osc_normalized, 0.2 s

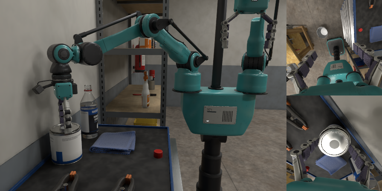R 558 -668 126, 0 0 -100, -83 -56 0, 102. L 542 -65 402, 0 0 -100, 0 -100 0, 116. Camera 1232 -325 390, -97 -9 -21, -9 100 1

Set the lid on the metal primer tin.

[0.000, 0.000, 0.000, -0.013, -0.004, 0.000, -1.00, 0.000, 0.000, 0.000, 0.000, 0.000, 0.000, -1.00]
